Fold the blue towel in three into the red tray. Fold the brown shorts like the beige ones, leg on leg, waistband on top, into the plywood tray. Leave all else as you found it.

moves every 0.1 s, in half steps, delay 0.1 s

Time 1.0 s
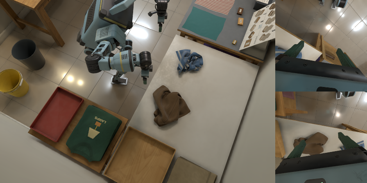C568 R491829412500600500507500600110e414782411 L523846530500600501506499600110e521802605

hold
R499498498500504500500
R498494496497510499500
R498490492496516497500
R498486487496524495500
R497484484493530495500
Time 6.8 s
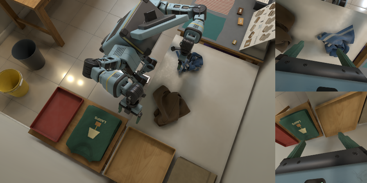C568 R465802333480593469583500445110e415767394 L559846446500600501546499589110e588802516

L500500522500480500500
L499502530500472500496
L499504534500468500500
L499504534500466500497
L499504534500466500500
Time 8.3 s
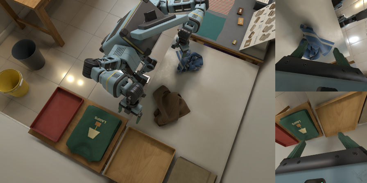C568 R465802333480593469583499445110e415767394 L558851471500600500458500591082e594799540

L501512524500468500497
L501512524500468500500
L500512522500466500497
L501512521500466500500
L501512520500466500497e500494522
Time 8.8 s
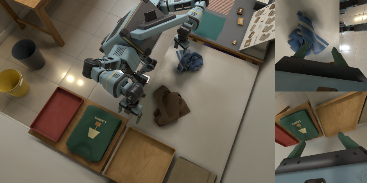C568 R465802333480593469583500445110e415767394 L558854477500600500431500573076e595799546

L501514520500466500500e499494521
L501516520500466500497e500500518
L501518520501466502500e500500518
L500518518501466502497e502504519
L500520518498466501500e500504518
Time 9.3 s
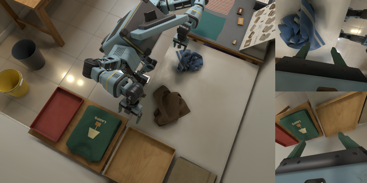C568 R465802333480593469583500445110e415767394 L559859483500600500411500547067e594799551

L500524518500466500497e502506517
L500524518500466500500
L501524515500466500497
L501526515500466500500
L501528515500466500500
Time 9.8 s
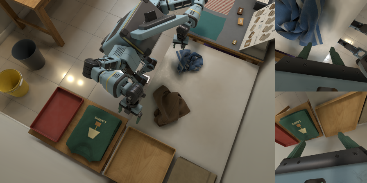C568 R465802333480593469583500445110e415767394 L559865488500600500401500515061e595801555

L500528513500466500500
L501528511500468500495
L501528511500470500500e502504508
L501524511500472500500
L502520508500478500500
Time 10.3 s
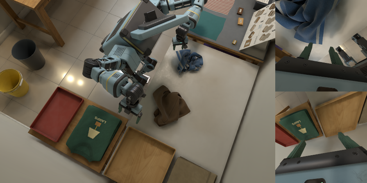C568 R465802333480593469583499445110e415767394 L559873491500600500401500484056e596804557

L500514504501484502500
L501506502500492500500
L500502500
hold
hold
